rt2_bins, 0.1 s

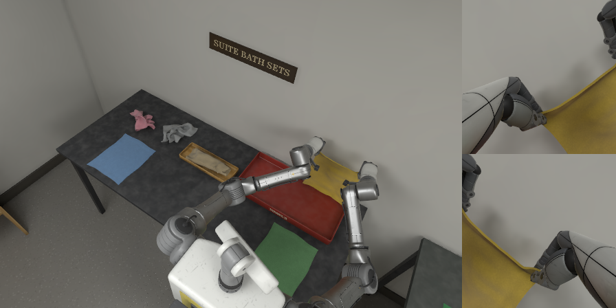R 901 -208 299, 50 7 -86, 86 12 50, 0, tips 17 40 135, 18 57 136, 7 48 68, -11 47 60. L 902 15 300, 50 -7 -86, -85 13 -50, 0, tips 18 -46 135, 17 -59 137, 7 -48 68, -11 -47 60. Base. Camera -192 -110 1433, 56 32 -77, 55 -83 6

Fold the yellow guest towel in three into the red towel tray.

0 121 128 126 128 128 128 255 128 128 128 128 128 128 128 128 128 128 128 128 122 128 126 128 128 128 255 128 128 128 128 128 128 128 128 128 128 128 128 128 128 128
